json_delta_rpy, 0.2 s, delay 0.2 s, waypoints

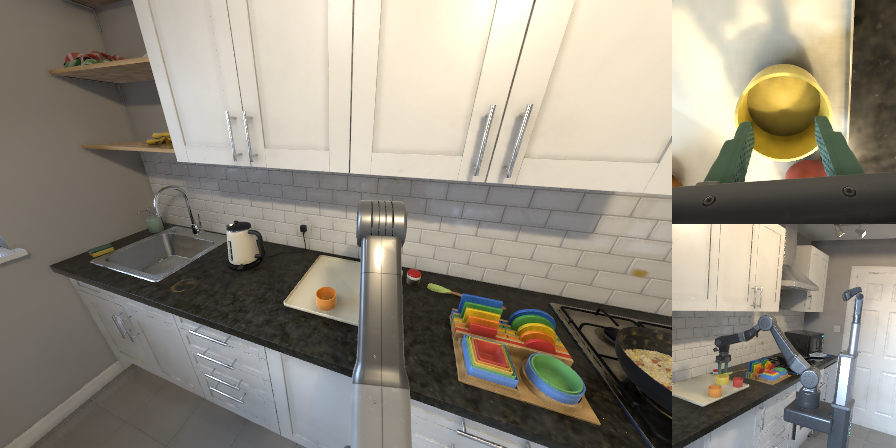R 697 44 108, 1 0 -100, -7 -100 0, 52. Base. Camera -78 25 691, 88 25 -40, 27 -96 0

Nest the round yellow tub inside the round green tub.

{"arm": {"position": {"x": -0.8, "y": -0.2, "z": -28.9}, "rotation": {"roll": -0.3, "pitch": 0.4, "yaw": 0.6}}}
